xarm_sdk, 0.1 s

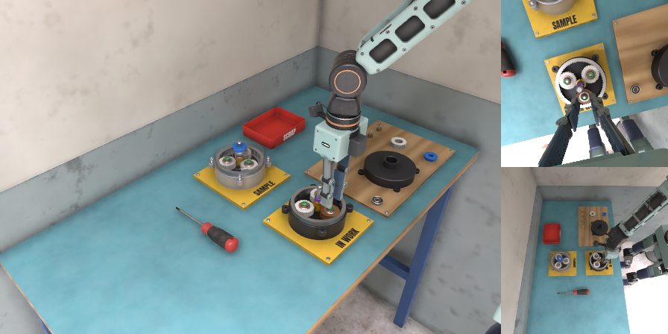R 462 86 966, 0 0 -100, -1 -100 0, 26. Base. Camera 83 720 1583, 56 -57 -60, -72 -70 -1
arm.set_servo_cartesian([462.1, 86.3, 965.8, 180.0, -0.1, -0.3])
arm.set_gripper_position(157)
base.move(0.0, 0.0, 0.0)

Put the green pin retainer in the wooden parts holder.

arm.set_servo_cartesian([462.1, 86.3, 956.8, 180.0, -0.1, 0.2])
